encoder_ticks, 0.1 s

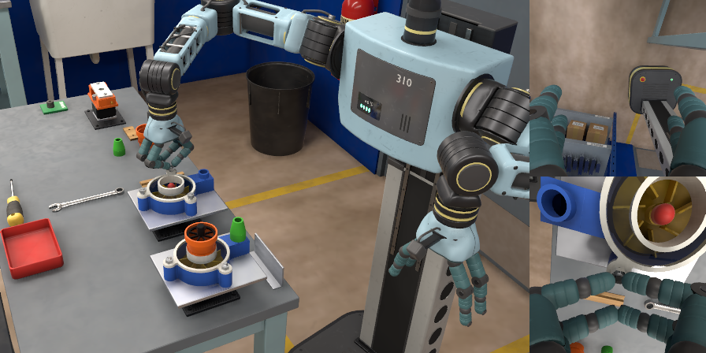R joints 109 73 -117 110 92 -80 31, 434 -342 944, 0 0 -100, 100 6 0, 5, tips 19 -10 108, 19 11 107, -19 6 107, -19 -6 107. L joints 128 83 -116 124 -80 98 -50, 372 333 1045, 0 0 -100, 0 -100 0, 112, tips 19 66 131, 19 -66 131, -19 -66 131, -19 66 131. Torso joints 707. Base. Camera 1029 686 1682, -55 -64 -54, -77 64 3
3293,2884,713,3299,3098,1139,2405,5,19,-10,108,19,11,107,-19,6,107,-19,-6,107,3505,2998,731,3457,1141,3161,1481,112,19,66,131,19,-66,131,-19,-66,131,-19,66,131,707,0,0,2048

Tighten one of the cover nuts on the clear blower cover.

3294,2898,716,3325,3093,1128,2821,0,19,-7,107,19,7,105,-19,2,104,-19,-2,104,3507,2995,732,3454,1143,3162,1481,112,19,66,131,19,-66,131,-19,-66,131,-19,66,131,705,0,0,2048
